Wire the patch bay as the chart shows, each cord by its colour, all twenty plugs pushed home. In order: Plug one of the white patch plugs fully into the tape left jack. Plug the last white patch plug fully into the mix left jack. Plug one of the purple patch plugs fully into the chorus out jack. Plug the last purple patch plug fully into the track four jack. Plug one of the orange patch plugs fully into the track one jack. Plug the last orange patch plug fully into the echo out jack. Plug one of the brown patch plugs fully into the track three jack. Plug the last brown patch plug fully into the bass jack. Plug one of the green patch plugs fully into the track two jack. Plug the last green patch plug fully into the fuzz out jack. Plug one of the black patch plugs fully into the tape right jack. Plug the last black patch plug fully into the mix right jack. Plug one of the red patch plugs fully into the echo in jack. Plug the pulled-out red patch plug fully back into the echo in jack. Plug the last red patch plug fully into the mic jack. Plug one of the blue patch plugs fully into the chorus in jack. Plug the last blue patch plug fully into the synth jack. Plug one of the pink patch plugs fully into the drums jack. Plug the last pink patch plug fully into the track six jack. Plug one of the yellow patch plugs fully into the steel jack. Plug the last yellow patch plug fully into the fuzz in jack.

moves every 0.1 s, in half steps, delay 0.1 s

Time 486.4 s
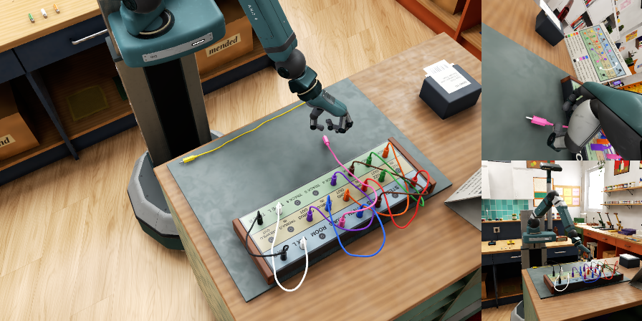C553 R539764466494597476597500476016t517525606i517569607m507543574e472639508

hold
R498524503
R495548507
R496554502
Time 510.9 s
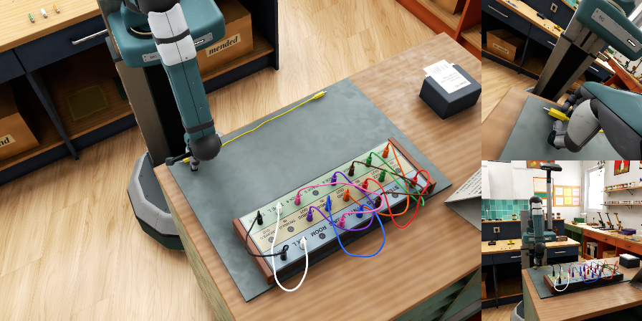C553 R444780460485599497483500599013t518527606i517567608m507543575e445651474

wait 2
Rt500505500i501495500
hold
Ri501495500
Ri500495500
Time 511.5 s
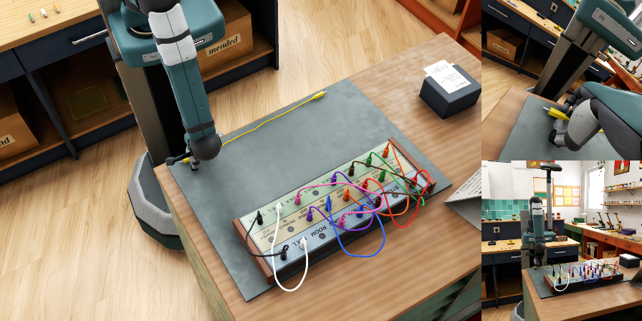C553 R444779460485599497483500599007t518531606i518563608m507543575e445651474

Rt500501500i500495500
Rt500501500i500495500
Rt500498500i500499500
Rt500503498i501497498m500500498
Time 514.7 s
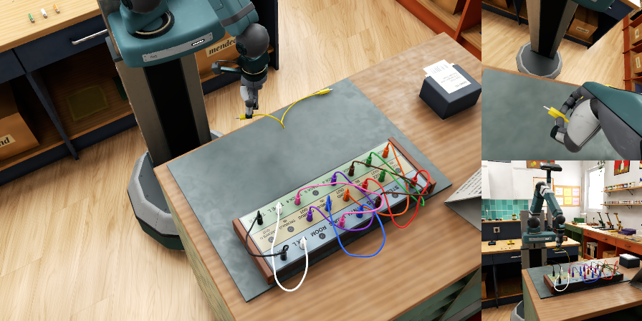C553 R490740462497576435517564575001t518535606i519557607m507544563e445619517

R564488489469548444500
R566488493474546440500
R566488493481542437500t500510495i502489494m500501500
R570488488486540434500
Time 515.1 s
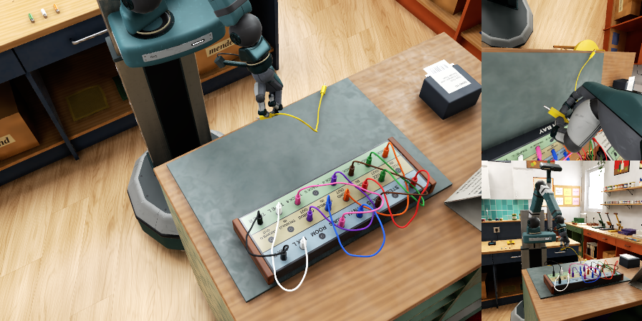C553 R503737459501563422564559549001t518535606i518557608m507545563e443618520

R574488481488538430500
R586492472492534428500
R595494462496528429500
R609498447499522436500
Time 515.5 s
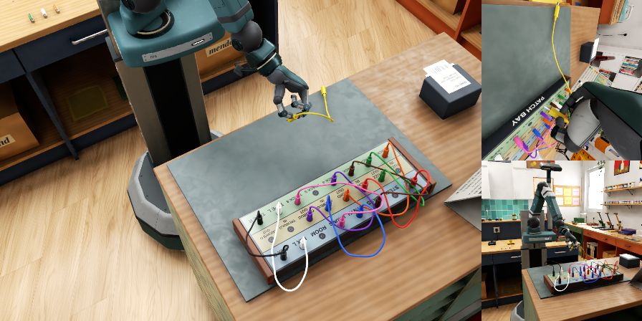C553 R521735453510556418594520526001t518535606i518557608m507545563e452622516

R617504435500516444500
R618510427501510461500
R617514421499506477500
R614516419500502486500
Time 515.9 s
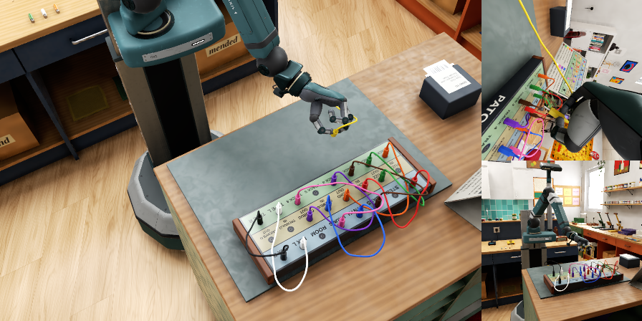C553 R548736436519552417598491517001t518535606i518557608m507545563e466636505

R612522418500502490500
R610530416499502492500
R603540416499502492500
R577554429499502494500
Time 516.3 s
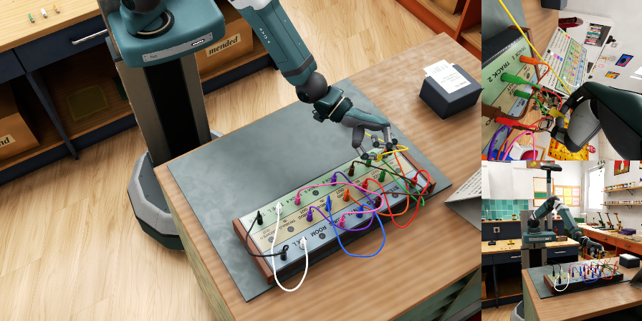C553 R568741420521551417598486516001t518535606i518557608m507545563e478655496

R549564444501502496500
R525562461500502497500
R510552475498502499500
R501532488
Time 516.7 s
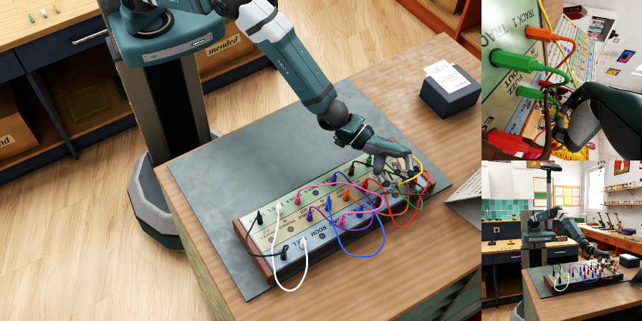C553 R576753411520551416598485514002t518535606i518557608m507545563e483672491

hold
R498502499
hold
hold
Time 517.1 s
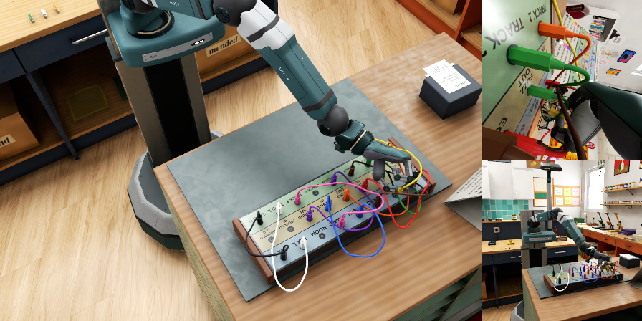C553 R575754411520551416598485514002t518535606i518557608m507545563e483673491

hold
R500510500499498504500
R501518498499498509500
R501518498500498507500
R500512500
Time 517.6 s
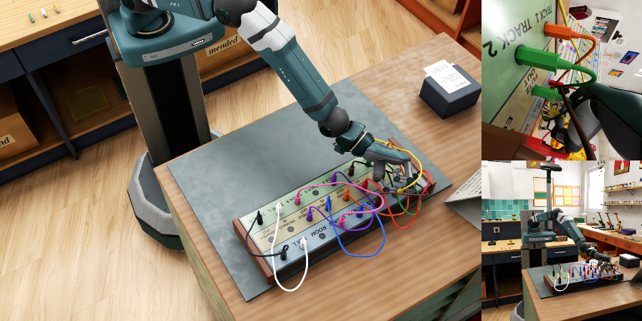C553 R576757411519551416598489515002t518535606i518557608m507545563e483675491

R499508502
R499506502
hold
hold
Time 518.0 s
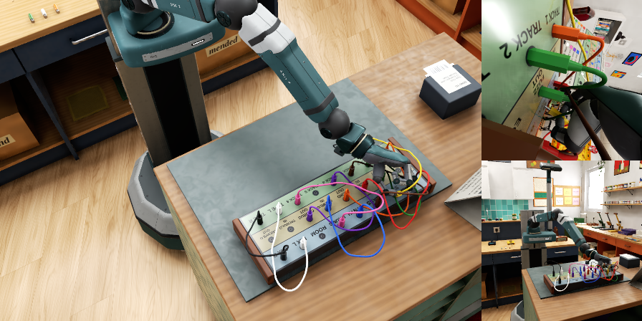C553 R575758411519551416598489515001t518535606i518557608m507545563e483676491

hold
hold
hold
hold
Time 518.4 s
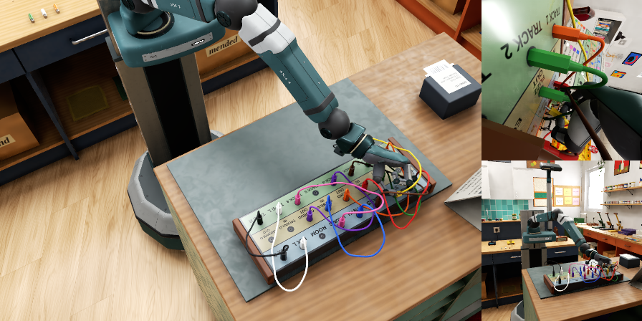C553 R575758411519551416598489515001t517535606i518557608m507545563e483676491

hold
hold
R500502503507502500500
R499504504515504503500
R498504506518504503500
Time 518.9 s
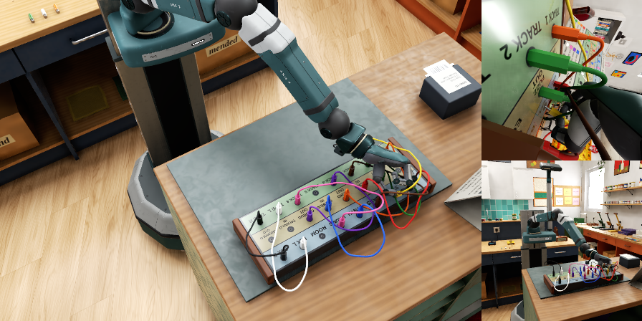C553 R575758411517555419599489513001t517535606i518557608m507545563e483675491

R497504510518506503500
R499504512519506501500
R501504513519506501500
R501506513518506503500
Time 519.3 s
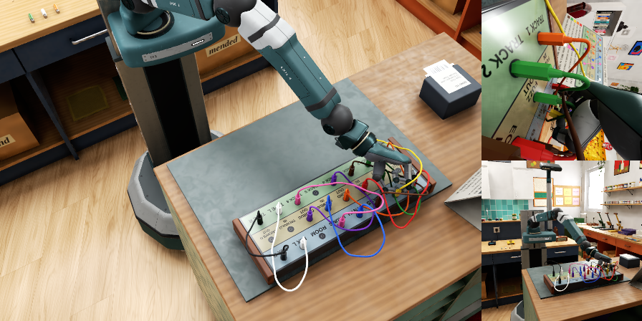C553 R575759413514564425599489508001t515535606i518557608m507545563e483673491

R501508513518506503500
R500510510
R500512507
R500512503502500501500
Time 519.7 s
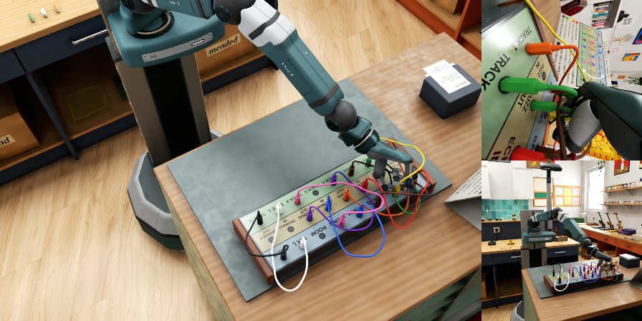C553 R575760415511571431599489504002t515534606i518557608m507545563e483673491

R501508498
R500508497
hold
hold
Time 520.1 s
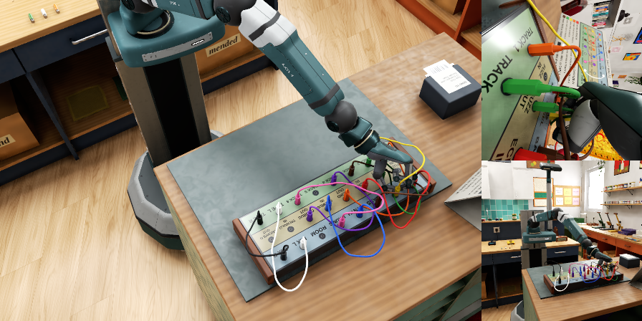C553 R575760415511571431599489504002t515534606i518557608m507545563e483673491

hold
hold
R500504500i502490494m500499501
R500500500t503505497i501496497m500499505
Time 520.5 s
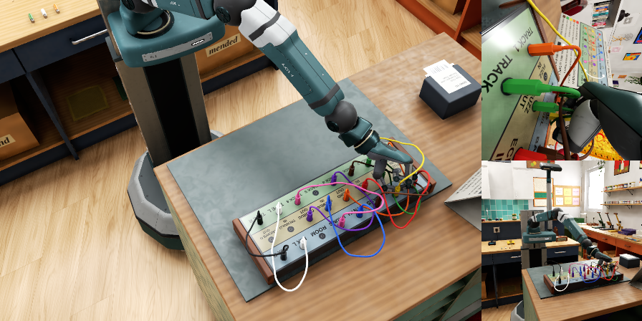C553 R575760415511571431599489504002t515534606i518557608m507545563e483673491

R500496500t503499499i500503499m499500507
R500492497t502497500i499506499m499499509
R502484494499496512500t502496500i499506500
R503478492498492520500i499505501m500499504
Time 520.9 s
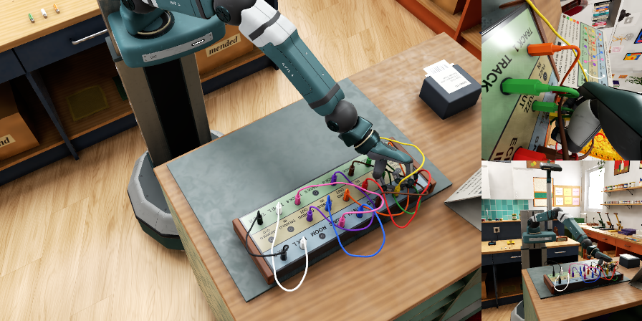C553 R575759414509572431600493505006t517532606i518562607m506543572e483673491

R505480493498494516500t501498500i499503500m500500503
R502484497
Rt500501500
R500496500500500500500i500501500
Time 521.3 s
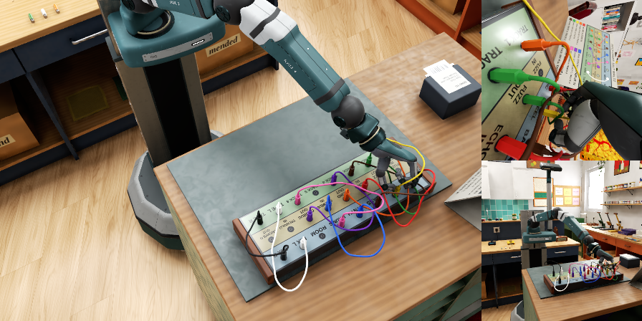C553 R575756413506572431600500509009t518530606i518564607m506543575e483672492

hold
Ri500500501
Rm500501500
Ri500499500
hold
Ri500498499
Ri500498500
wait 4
Rm501500500
Ri500499499
hold
hold
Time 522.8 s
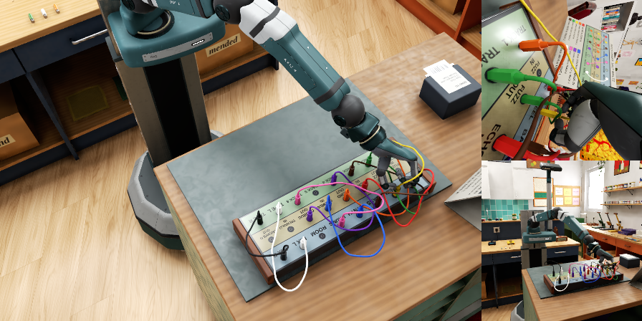C553 R576756413506572431600500509007t518531606i518562607m506544574e483672492

hold
Rm499500500
Ri500501500
R499500502t500505500i500496500
R499500504
R498500506
R499502504i500495500
hold
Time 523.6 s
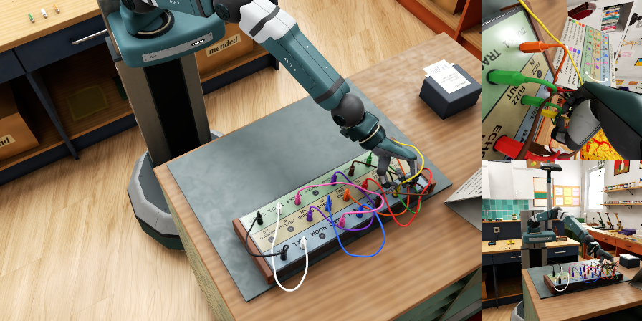C553 R575756414506572431600500509001t517536606i518559607m506544574e483671492

R500506500t501500500i501495500
Rt501497500i501495500
R498508499i501495500
Rt502506498i501495497m500500499
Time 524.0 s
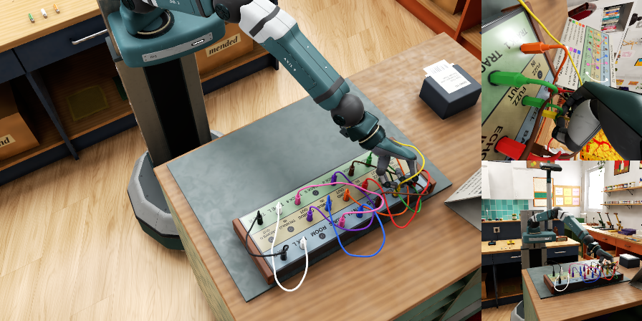C553 R575756414506572431600500509000t516534606i519553608m506544574e483672492

Rt503517492i502488491m500500497
Rt504524486i504482485
Rt505523485i505480484m500500497
Rt505523484m500500497
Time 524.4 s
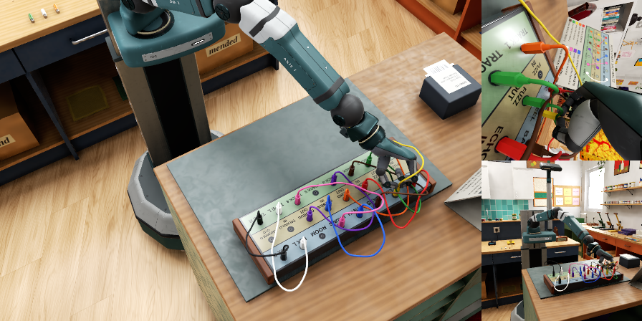C553 R575756414507572431600499509000t516536606i519553608m506544572e483672492

Rt505524484i505479483m500500497
Rm500500497
Ri505478482m500500497
R498506499
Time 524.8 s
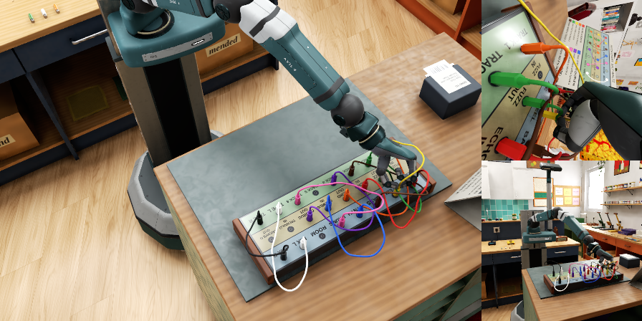C553 R576756415507572431600499509000t515537606i519553609m506544567e483672492

Rm500500497
R497508500
R498512503
R496514502t506524483m500501498
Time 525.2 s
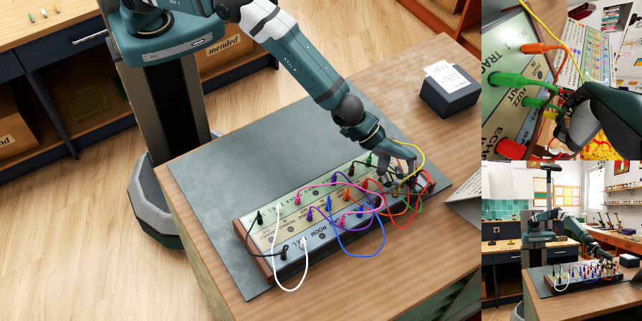C553 R576756415507572431600499509000t515537606i519553609m506544565e483672492

R496518499
R497522498
R497524498
R494526498
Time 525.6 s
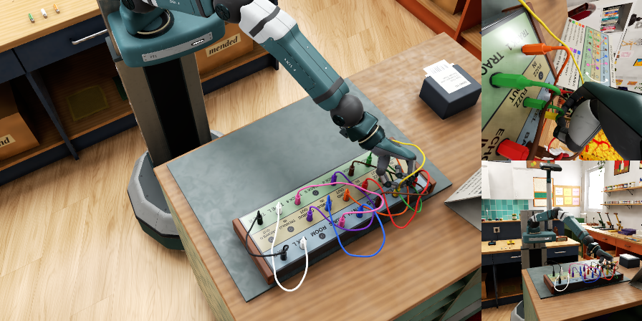C553 R576757415507572430600499509000t515537606i519553609m506545563e483672492

R494528498
hold
hold
R497512498
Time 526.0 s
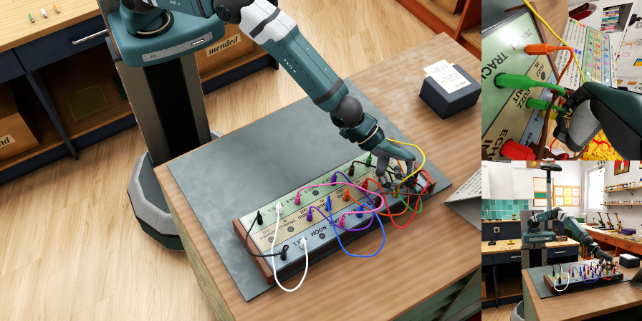C553 R575758415507572430600499509000t515537606i519553609m506545563e483673492

R497502500
R499498502
hold
hold
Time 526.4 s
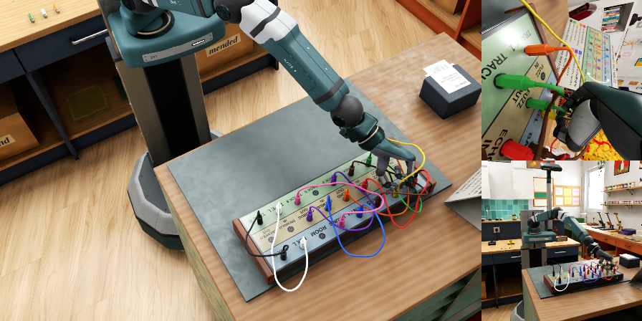C553 R575758415507572431600499509000t515537607i519553609m506545563e483672492

Rt505522485i505479483
Rt505523484i505478482
R498498499t505518488i504483487m500500501
R498498499500500500500t503505497i501499495m500500502
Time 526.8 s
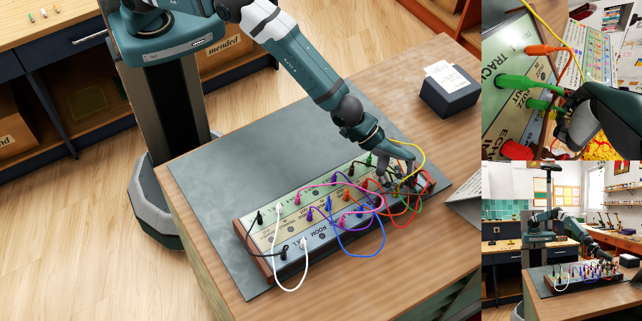C553 R575758415507572431600499509000t515537607i519553609m506545563e483672492

Rt502491499i499513498m500499506
Rt501488501i498516499m500499510
Rt500486502i497517501
Rt500491501i498512501m500500505
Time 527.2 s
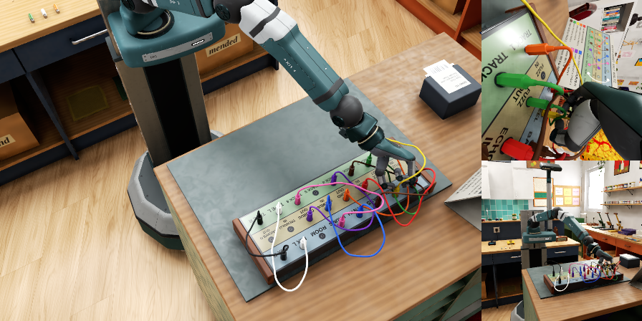C553 R575757415506572431600500509013t517527607i517567607m506544572e483672492

Rt500497499m500500503
Rt500501499i499504500
hold
Rt500501500i500501500
R500496503i500499500
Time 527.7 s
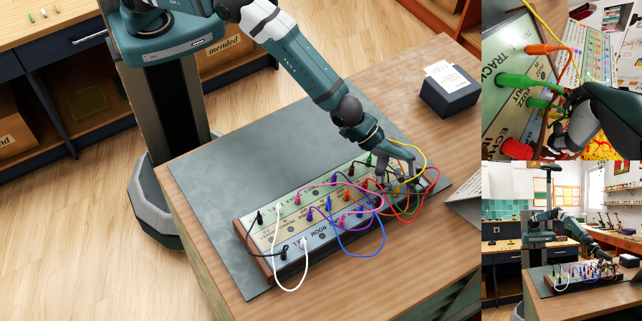C553 R575757415507572431600499509018t517525606i516573608m506543575e483672492

R499494504i500498500
R499482512500498500500i500498500m499500500
R499470519i500498500
R497450525500498500500
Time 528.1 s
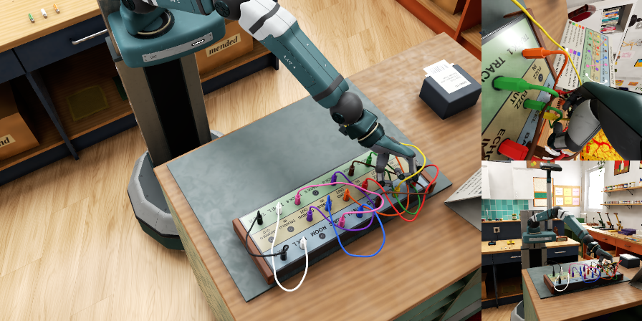C553 R575753418507572431599499510017t517525606i517570608m506543575e482668493

R493434527500498500500i500498500
R477444533500498500500m501500500
R457466540
R434480551
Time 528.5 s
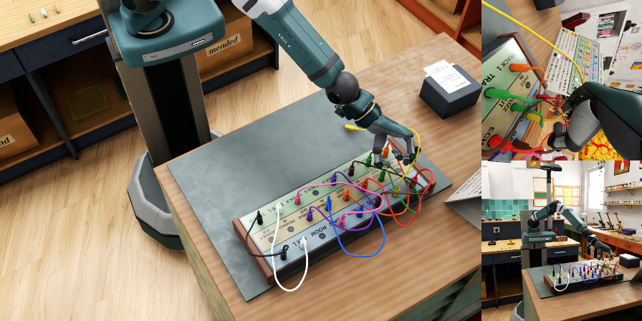C553 R571743425509572431599499511016t517525606i517569608m506543575e478654498

R417480562502500501500
R406478571
R401478574
R397478577
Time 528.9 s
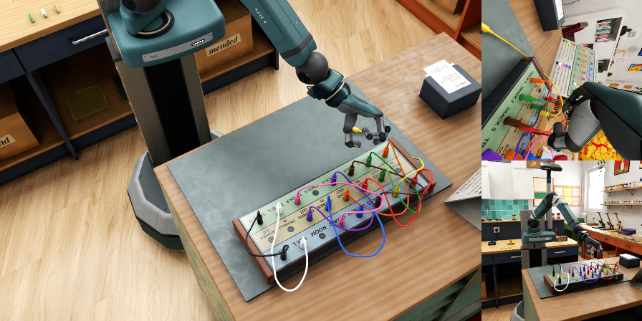C553 R550738441509572431599499512016t517525606i517569608m507543575e468637506

R397476579502500501500
R415480592503496502500
R442486603508492503500
R495496604512490504500
